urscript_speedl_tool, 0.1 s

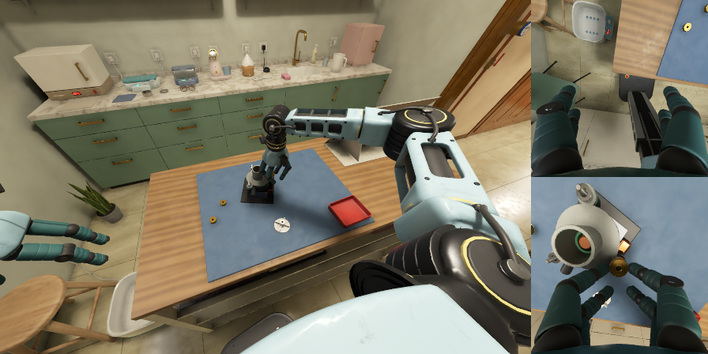R 34 468 447, 0 100 0, 84 -1 54, 22, tips 19 -20 131, 19 19 131, -19 18 131, -19 -16 131. L -329 290 82, 0 100 0, 88 0 47, 112, tips 19 66 131, 19 -66 131, -19 -66 131, -19 66 131. Base. Head -28 47. Camera 586, 0 73 69, 100 0 0

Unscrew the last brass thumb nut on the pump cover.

speedl(in_tool([0.002, 0.019, 0.000, 0.00, 0.00, -0.92]), a=5) # right
rq_move(216) # right
set_thumb([0.000, 0.041, -0.009]) # right
set_index([0.000, -0.039, -0.014]) # right
set_middle([0.000, -0.015, -0.010]) # right
set_ring([0.000, 0.020, -0.020]) # right
speedl(in_tool([0.000, 0.000, 0.000, 0.00, 0.00, 0.00]), a=5) # left
rq_move(0) # left
set_thumb([0.000, 0.000, 0.000]) # left
set_index([0.000, 0.000, 0.000]) # left
set_middle([0.000, 0.000, 0.000]) # left
set_ring([0.000, 0.000, 0.000]) # left
set_base([0.000, 0.000, 0.00])
set_head([0.00, 0.00])
